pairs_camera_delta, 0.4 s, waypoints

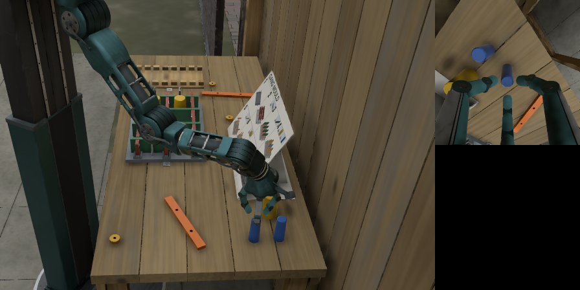R 114 196 1371, -5 81 58, -92 19 -34, 39, tips 0 -28 152, 24 14 152, -24 14 153. Base. Camera 1054, 5 -81 -58

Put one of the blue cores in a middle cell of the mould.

position x=-1 y=+28 z=+21 grip=+1 thumb thumb_x=+0 thumb_y=+0 thumb_z=+0 index index_x=+0 index_y=+0 index_z=+0 middle middle_x=+0 middle_y=+0 middle_z=+0
